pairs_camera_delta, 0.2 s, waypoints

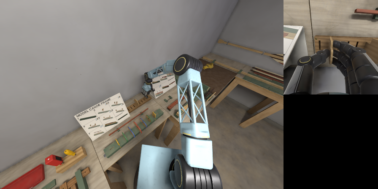R 60 3 1150, -6 69 72, -78 42 -47, 0, tips 0 -13 175, 30 11 177, 0 10 178, -30 11 177. Base. Camera 951, 0 -67 -74

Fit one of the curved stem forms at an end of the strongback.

position x=+0 y=-29 z=-31 rotation rx=+0.3 ry=+0.3 rz=-0.4 thumb thumb_x=+0 thumb_y=+25 thumb_z=-13 index index_x=+0 index_y=-12 index_z=-5 middle middle_x=+0 middle_y=-16 middle_z=-7 ring ring_x=+0 ring_y=-12 ring_z=-5 | base forward=+0 left=+0 turn_left=+0.0
